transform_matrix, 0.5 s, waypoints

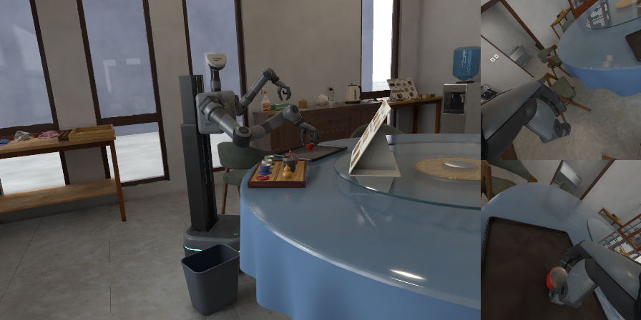R 615 -36 816, 0 -1 -100, 95 30 0, 40, tips 17 18 123, 26 74 125, 6 74 125, -13 40 63. L 375 554 1046, -1 0 -100, -99 -11 1, 22, tips 17 -28 123, 25 -66 125, 6 -66 124, -13 -40 67. Base. Camera 820 -2041 1212, -29 93 -23, 96 29 -7
right matrix: -0.303 0.953 -0.001 0.615 0.953 0.303 -0.005 -0.036 -0.004 -0.003 -1.000 0.816; gripper: 0.040; thumb: 0.017 0.018 0.123; index: 0.026 0.074 0.125; middle: 0.006 0.074 0.125; ring: -0.013 0.040 0.063
left matrix: 0.113 -0.994 -0.006 0.375 -0.994 -0.113 -0.001 0.554 0.000 0.006 -1.000 1.046; gripper: 0.022; thumb: 0.017 -0.028 0.123; index: 0.025 -0.066 0.125; middle: 0.006 -0.066 0.124; ring: -0.013 -0.040 0.067
base: 0.000 0.000 0.000

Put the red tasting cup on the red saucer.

right matrix: -0.124 0.992 0.001 0.596 0.992 0.124 -0.004 -0.118 -0.004 0.001 -1.000 0.882; gripper: 0.025; thumb: 0.018 0.030 0.122; index: 0.026 0.069 0.124; middle: 0.006 0.067 0.123; ring: -0.013 0.041 0.057
left middle: 0.006 -0.067 0.124
